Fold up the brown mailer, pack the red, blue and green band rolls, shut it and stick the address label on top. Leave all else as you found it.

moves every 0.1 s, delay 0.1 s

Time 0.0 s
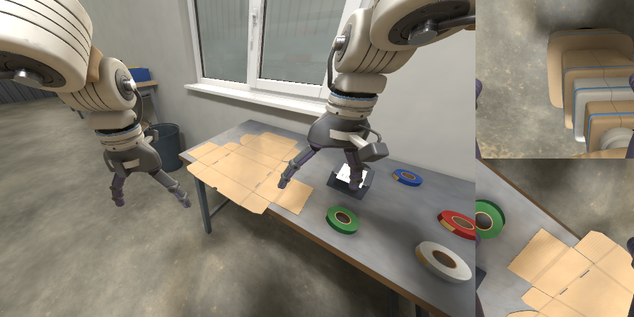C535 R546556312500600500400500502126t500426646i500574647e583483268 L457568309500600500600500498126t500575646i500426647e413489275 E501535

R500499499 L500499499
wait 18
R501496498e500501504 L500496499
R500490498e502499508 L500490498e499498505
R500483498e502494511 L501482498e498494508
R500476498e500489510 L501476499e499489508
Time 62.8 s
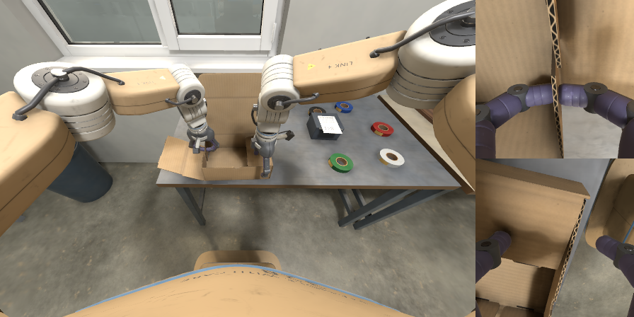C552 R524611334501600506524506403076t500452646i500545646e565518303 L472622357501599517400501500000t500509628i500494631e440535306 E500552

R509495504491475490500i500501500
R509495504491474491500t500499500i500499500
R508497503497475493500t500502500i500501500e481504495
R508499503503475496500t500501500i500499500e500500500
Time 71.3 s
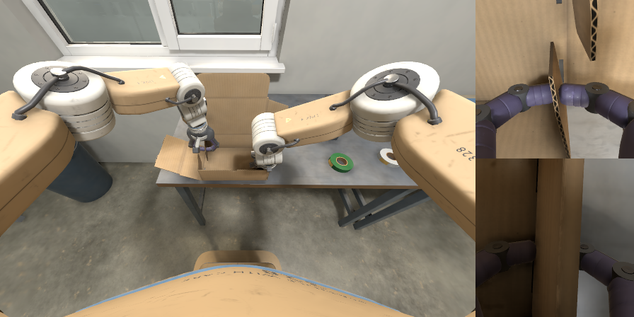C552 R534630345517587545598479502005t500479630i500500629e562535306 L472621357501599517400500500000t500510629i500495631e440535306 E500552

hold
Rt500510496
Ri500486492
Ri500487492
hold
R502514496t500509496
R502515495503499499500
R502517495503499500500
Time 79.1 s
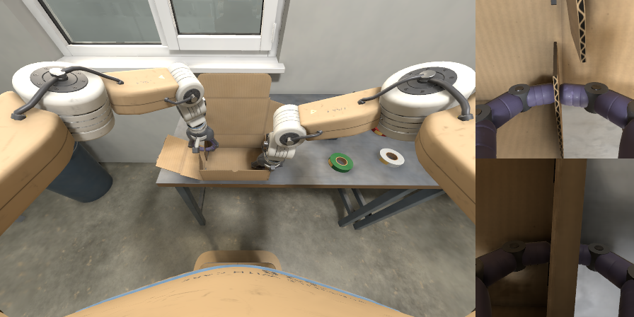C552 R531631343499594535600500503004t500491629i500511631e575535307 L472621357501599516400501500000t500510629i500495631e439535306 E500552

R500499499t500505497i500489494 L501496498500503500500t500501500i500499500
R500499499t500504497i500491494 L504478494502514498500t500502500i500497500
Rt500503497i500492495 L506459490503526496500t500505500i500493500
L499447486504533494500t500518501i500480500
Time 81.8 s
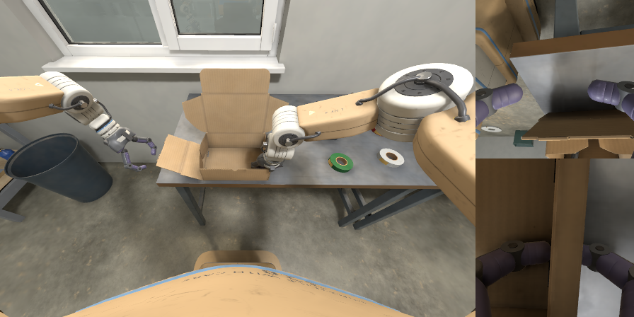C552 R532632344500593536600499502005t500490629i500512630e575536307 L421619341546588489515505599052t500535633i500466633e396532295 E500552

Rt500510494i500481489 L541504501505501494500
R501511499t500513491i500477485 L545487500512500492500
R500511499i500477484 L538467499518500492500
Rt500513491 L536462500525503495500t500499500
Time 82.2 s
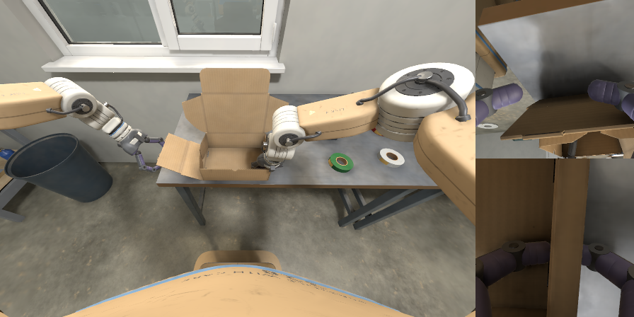C552 R532632343500593536600499502004t500491629i500511630e575536307 L436616342553585498515493599052t500535633i500466633e392533292 E500552

L539471500528505500500
L546481501529502504500
L550488501529498504500t500502503i500498503
L551497501532495501500t500503503
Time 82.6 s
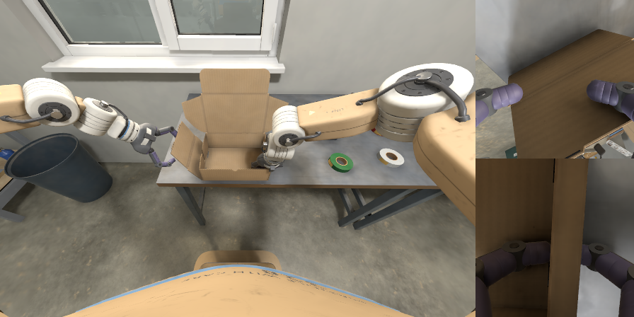C552 R532632344500593536600499502004t500491629i500511630e575536307 L455606344551579533519452585053t500535633i500465634e382532284 E500552

L547504500532495500500
L535507500523507509500
L522507502513521522500i500501500
L516508506509528527500t500500499i500501499
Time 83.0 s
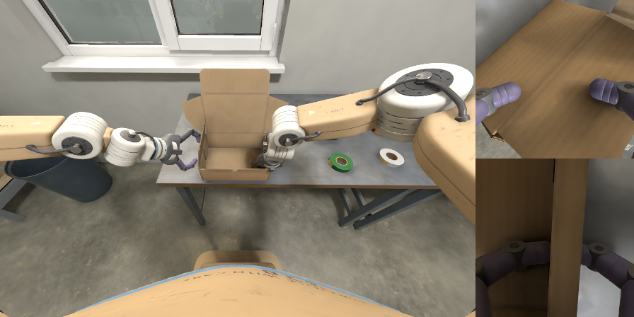C552 R532632344500593536600499502004t500491629i500511630e575536307 L469607345548569554528429565056t500536635i500464636e385538288 E500552

L514510506509529527500t500498497i500503496e533482522
L513512507509529527500t500498500i500503500
L512514508509530529500t500495499i500507499
L510517508508528534500t500492498i500512497
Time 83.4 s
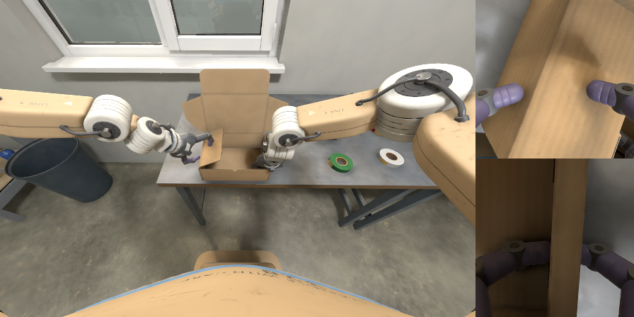C552 R532632344500593536600499502004t500491629i500511630e574536307 L475612348538580546578446530048t500533633i500468634e402530299 E500552

L508519508508524537500i500511497
L506519506507519530500t500496499i500509498
L504519504505513520500t500499500
L500522502503506515500i500507498
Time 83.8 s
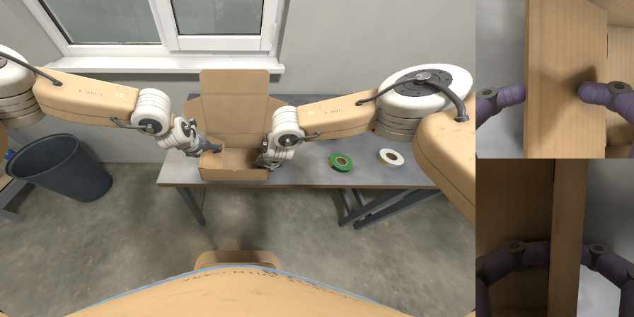C552 R532632344500593536600499502004t500491629i500511630e574536307 L476619351516587546598481501040t500527630i500471632e421527305 E500552

L498522500502502514500t500497499i500513495
L499517499500500512500t500491496i500514493
L500512499498500510500t500491496i500513495
L501511498497500506500t500493497
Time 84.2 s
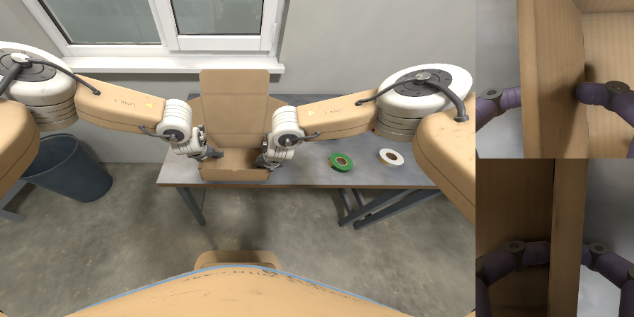C552 R532632344500593536600499502004t500491629i500511630e574536307 L474626351502588547600498499029t500522628i500476628e432530306 E500552

L500511498t500496499i500511498
L500510498t500497500i500513497
L499509499t500496500i500513497
L499508499t500495499i500514497
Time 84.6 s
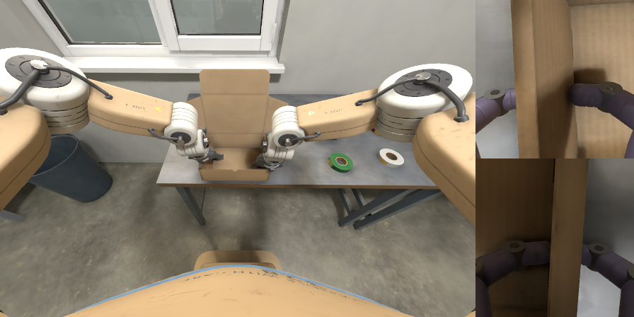C552 R532632344500593536600499502004t500491629i500511630e574536307 L473628351501589546600500499025t500520627i500478627e433532307 E500552

L498507498t500493498i500515496
L497506498
L496506498t500492497i500516495
L495505498t500491497
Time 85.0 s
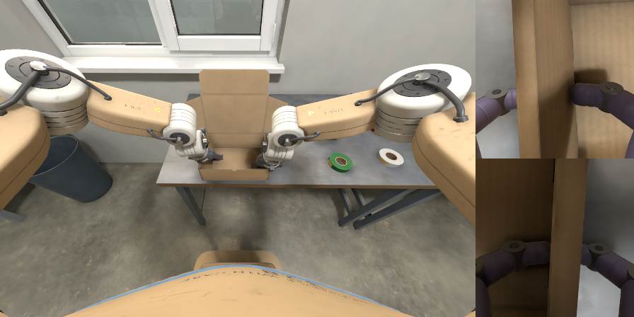C552 R531632344500593536600499502004t500491629i500511630e574536307 L473628352501589546600499499024t500520628i500479628e432532307 E500552

L495505499
L495504499t500490496i500516494
L494504499
L494503499t500489495i500517493
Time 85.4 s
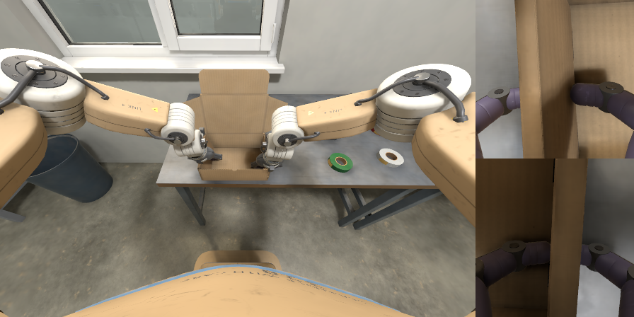C552 R531632344500593536600499502004t500491629i500511630e574536307 L472628351502589546600499499023t500520628i500481628e431531306 E500552

Lt500488494i500517492
hold
hold
L496506499
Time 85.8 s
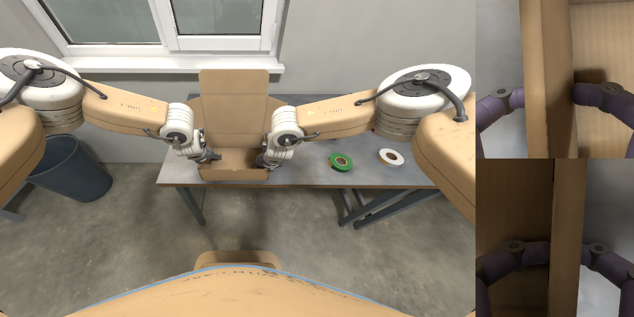C552 R531632344500593536600499502004t500491629i500511630e574536307 L472628351501589546600499499020t500520628i500483628e431531306 E500552

L497510499t500484494i500518492
hold
L497509498t500486495i500520491
hold
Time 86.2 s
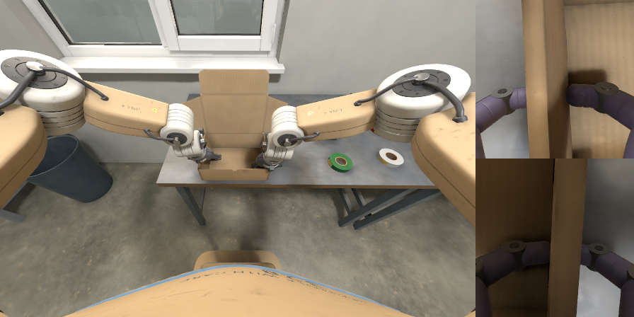C552 R531632344500593536600499502004t500491629i500511630e574536308 L471629352501589546600499499014t500515626i500484627e431532307 E500552

hold
hold
Lt500490497i500518492
Lt500491497
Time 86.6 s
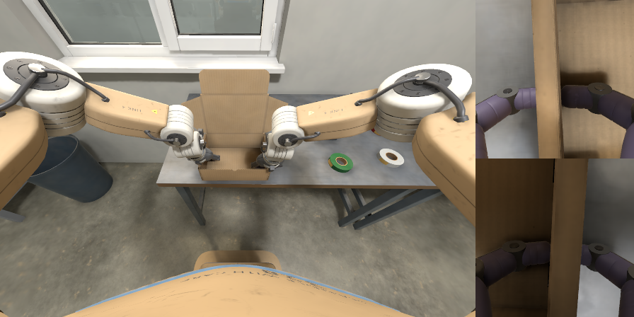C552 R531632344500593536600499502004t500491629i500511630e574536307 L471630352501589546600500499007t500511626i500488626e431532306 E500552

L501502498
L501500498t500491496i500519491
L501499498499500498500
L501499498500500496500
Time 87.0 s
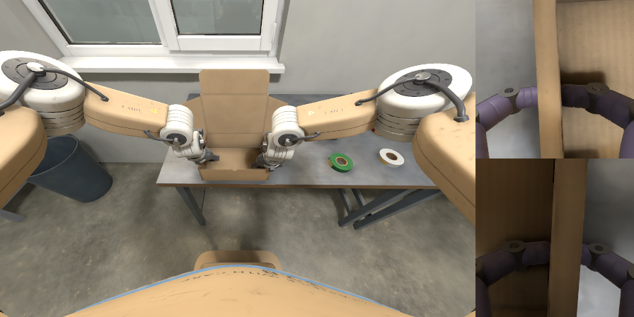C552 R531632344500593536600499502004t500491629i500511630e574536307 L471629351501589546600499499005t500510627i500488628e430532306 E500552

L502499499500500495500
L502498499500500494500
hold
L502499499
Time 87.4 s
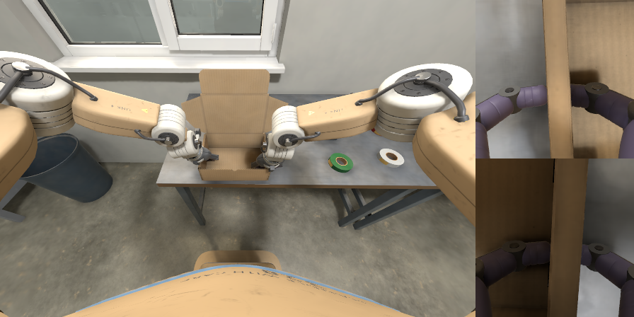C552 R532632344500593536600499502004t500491629i500511630e574536307 L471629351507588546600492499005t500510628i500489629e426532306 E500552

L502503499499500503500
L502507499499500508500
L502507499499500507500
hold
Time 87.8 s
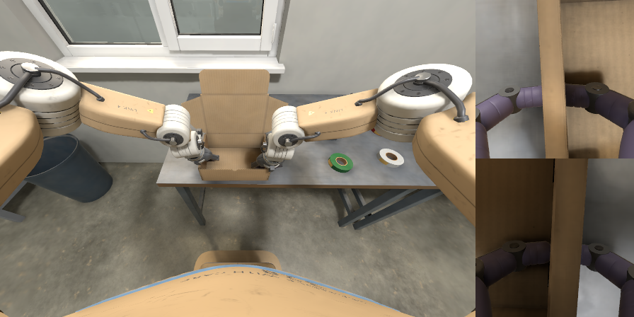C552 R531632344500593536600499502004t500491629i500511630e574536307 L471630351501589546600500499005t500510627i500488628e430532307 E500552

hold
L501509498499499501500
L500513497499498502500t500493495i500516492
L500515497t500494497i500514494
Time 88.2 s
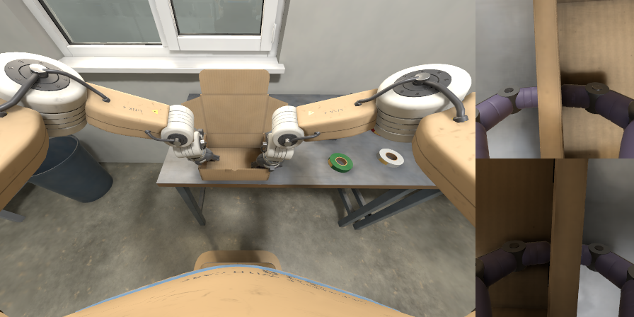C552 R531632344500593536600499502004t500491629i500511630e574536308 L471630352500589546600500500005t500510627i500488627e431533307 E500552

L500515497t500495498i500513494e503517500
L500515497499500501500i500512495e502517500
Lt500496499i500511496
Li500510496
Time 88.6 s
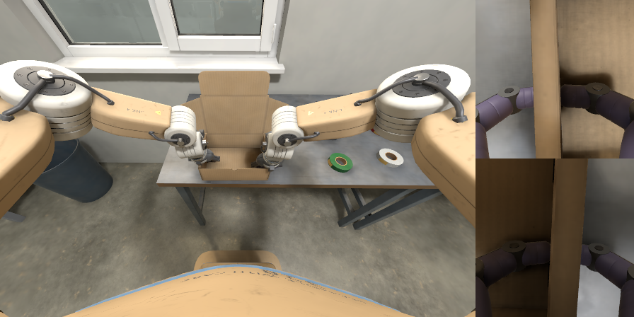C552 R531633345500593536600499502004t500491629i500511630e574536308 L471632352498590545600502501005t500510626i500488627e431535307 E500552

hold
Lt500497499
hold
R501510499 L500511498
R501506498 L500507497i500509496
R501501498 L499502497
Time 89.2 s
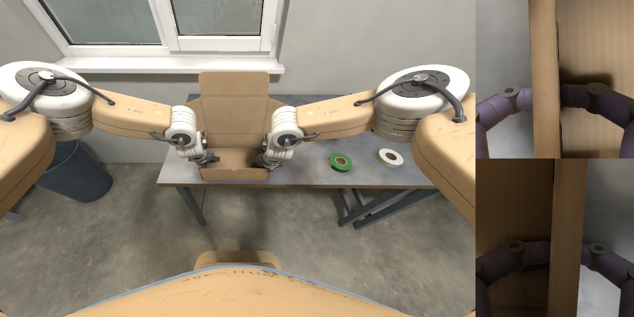C552 R531633344500593536600499502004t500491629i500511630e574536308 L471632352498590544600502500005t500510627i500488628e431535307 E500552

R501497501 L499498500
R501494505 L500495505t500495499i500511496
R501492512 L500493513
R500493517502501500500 L499494518t500496499i500507497
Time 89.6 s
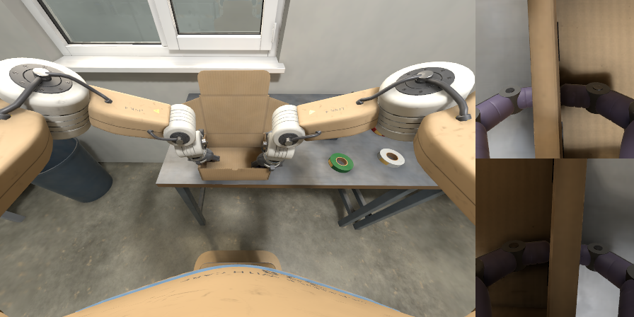C552 R532631345500593537600499502004t500490630i500511631e574535306 L471630352498590544600502500005t500511628i500489629e431534305 E500552

R499495521 L499497522t500498499i500504498
R500498521 L499500523500501500500
R500501519501500501500 L500502521
R500504516 L500504517
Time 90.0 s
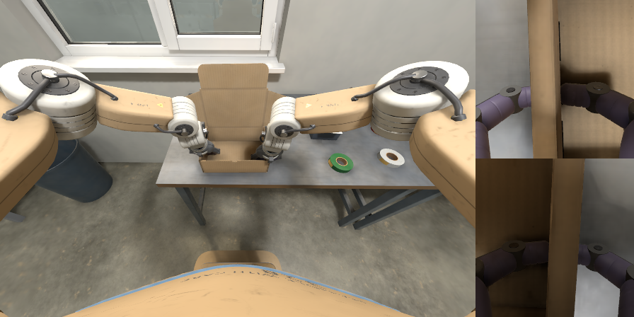C552 R532630353501593538600498501004t500490630i500511631e572535306 L470629360498590544600502500005t500511628i500489629e434535306 E500552

R500505511 L500506511
R500505506t500510492i500482488 L500506505t500498500i500503499
R500503502t500504498i500493497 L500505501t500500501i500501500
Rt500499500i500501500 Lt500502501i500499501
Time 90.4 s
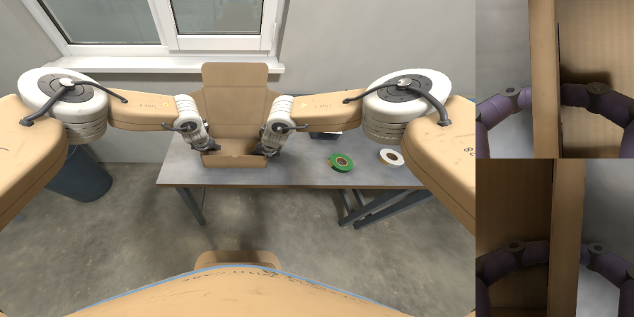C552 R531632358501593537600499501004t500490630i500511631e569538306 L470631366498590544600502500005t500510628i500489629e437538306 E500552

Rt500497500i500503500 Lt500504500i500497500
Rt500495500i500505500 Lt500506500i500495500
Rt500483500i500516499 L499503499t500515502i500484500
Rt500483499i500516499 L499503499t500514503i500486501
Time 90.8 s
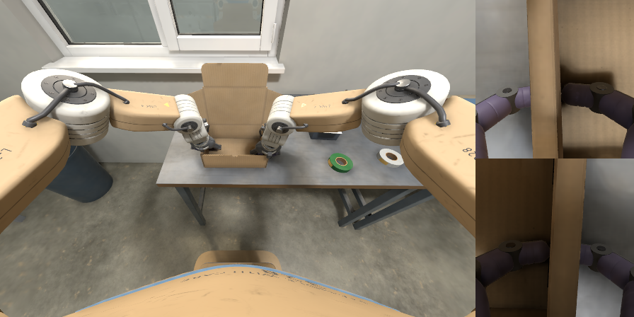C552 R531632359500593537600499501013t500486631i500515631e569538307 L471631366499590544600502499015t500516629i500485629e437538306 E500552

Rt500489499i500511499
Ri500504500
hold
Lt500500499
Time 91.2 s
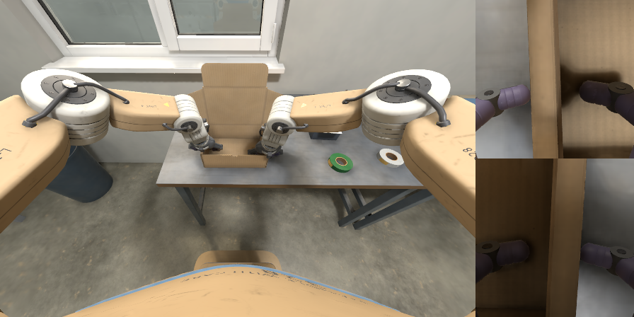C552 R531632359500593538600499501040t500471630i500528630e569538307 L470631366499590544600502500040t500529631i500472630e437538306 E500552

hold
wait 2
R501486493 L499486493
R500467487t500495502i500506503 L499468488501501500500t500505501i500494503
R499448486502500500500t500492509i500513515 L501450487501503500500t500508508i500486515
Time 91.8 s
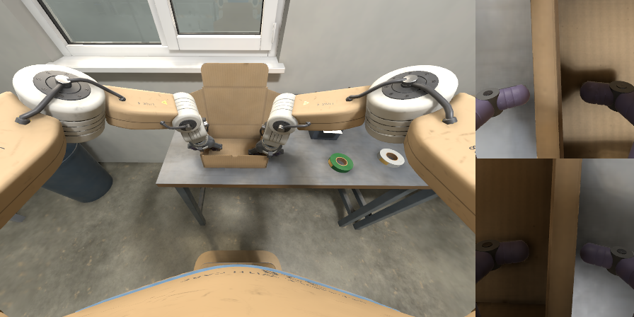C552 R532628357500593538600499501040t500471630i500528631e570536306 L470628365499590544600502499040t500529630i500472630e436536305 E500552

R500440485503501500500t500477515i500528515 L501442485500504500500t500524515i500471516
R508439482504501500500t500470513i500530511 L498442479500505500500t500530513i500470511
R520446477504501500500t500475506 L492448471500505500500t500525506i500479503
R535461472504500500500 L485461460499505499500t500513501
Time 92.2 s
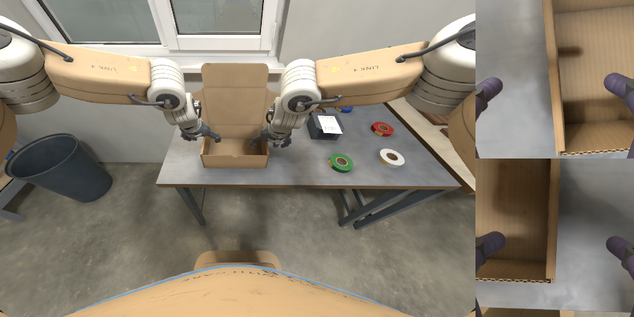C552 R533605351500591542600500501099t500443646i500559647e577521305 L470606358502589545600502493099t500557646i500441647e428520304 E500552

R546476467503500499500t500495500 L480475451499506499500
R552486465503500500500t500498500 L476485446499506500500t500502500
R555491464503501500500e554492477 L474491443499505500500
R556494463503501500500e553494472 L474494443499505500500
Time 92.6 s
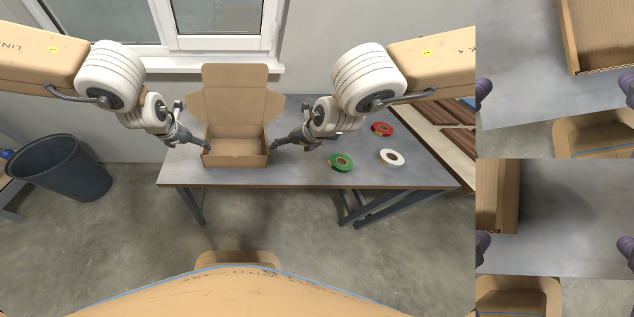C552 R555596336499588548600500501113t500435646i500564647e602511296 L460596335507589545599500484113t500565646i500436647e409509296 E500552

R551495466503501499500e546492470 L476495447499505500500
R534496477e530493478 L483496464
R513498490e510497492 L493498485
Re501498499
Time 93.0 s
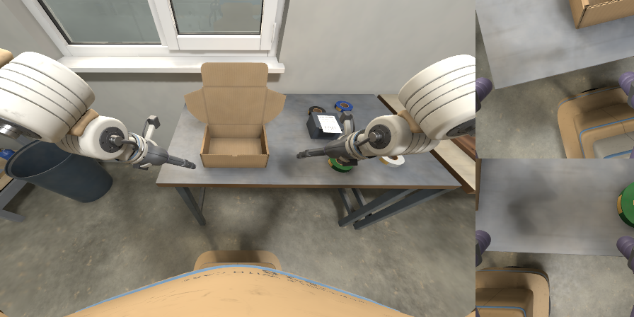C552 R569594328500586551600500500113t500435646i500564647e615509288 L454594321509589544598500480113t500566646i500436647e401506291 E500552

hold
R499499499500500500500
hold
L500499498500501500500
